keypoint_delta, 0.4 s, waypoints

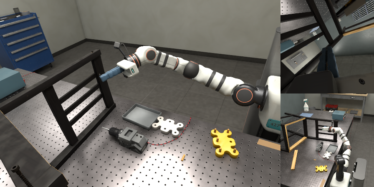R -179 348 640, -87 20 -44, 39 -25 -89, 3. Camera 627, -5 56 82, 100 10 0

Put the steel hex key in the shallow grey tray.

R537491470534600580528620587
